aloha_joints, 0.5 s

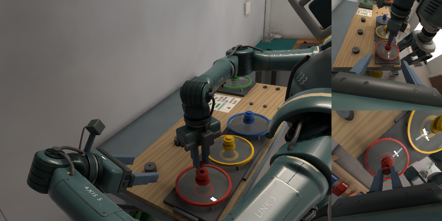R joints 90 -16 -86 80 -91 94 -58, 327 175 987, 0 0 -100, -42 -91 0, 20. L joints 58 79 -49 87 -38 101 -85, 381 351 1076, -18 -82 -54, -98 21 0, 80. Torso joints 395. Base. Camera 17 674 1478, 56 -68 -48, -81 -58 -12
[1.014, 1.376, -0.853, 1.517, -0.668, 1.757, -1.491, 0.73, 1.571, -0.281, -1.493, 1.404, -1.580, 1.648, -1.019, 0.18, 0.395, 0.000, 0.000, 0.000]

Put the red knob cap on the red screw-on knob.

[1.014, 1.376, -0.853, 1.517, -0.668, 1.757, -1.490, 0.73, 1.533, -0.276, -1.536, 1.411, -1.610, 1.610, -1.018, 0.00, 0.395, 0.000, 0.000, 0.000]
